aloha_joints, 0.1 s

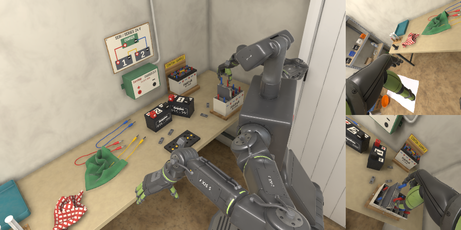R joints 123 118 -108 132 64 -80 37, 304 -485 245, 0 0 -100, 91 -41 0, 36, tips 15 10 124, 16 77 126, 6 45 63, -10 43 56, -22 42 51. L joints 60 118 -49 142 81 -64 52, 297 399 305, -1 1 -100, -96 -29 1, 96, tips 15 12 123, 21 -106 124, 4 -106 125, -13 -107 122, -28 -104 102. Torso joints 447. Base. Camera -21 816 1040, 37 -70 -61, -91 -40 -10
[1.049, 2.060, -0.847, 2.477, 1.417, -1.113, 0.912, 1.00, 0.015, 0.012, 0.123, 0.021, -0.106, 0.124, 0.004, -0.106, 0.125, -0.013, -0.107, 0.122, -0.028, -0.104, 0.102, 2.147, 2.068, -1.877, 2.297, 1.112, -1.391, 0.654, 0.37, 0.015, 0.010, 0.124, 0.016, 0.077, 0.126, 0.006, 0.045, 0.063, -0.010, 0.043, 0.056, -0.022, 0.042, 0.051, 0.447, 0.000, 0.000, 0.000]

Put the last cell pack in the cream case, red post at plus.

[1.049, 2.061, -0.849, 2.477, 1.417, -1.111, 0.911, 1.00, 0.015, 0.012, 0.123, 0.021, -0.106, 0.124, 0.004, -0.106, 0.125, -0.013, -0.107, 0.122, -0.028, -0.104, 0.102, 2.119, 2.084, -1.927, 2.299, 1.066, -1.331, 0.666, 0.21, 0.016, 0.036, 0.120, 0.018, 0.051, 0.119, 0.006, 0.045, 0.063, -0.010, 0.042, 0.056, -0.021, 0.041, 0.052, 0.447, 0.000, 0.000, 0.000]
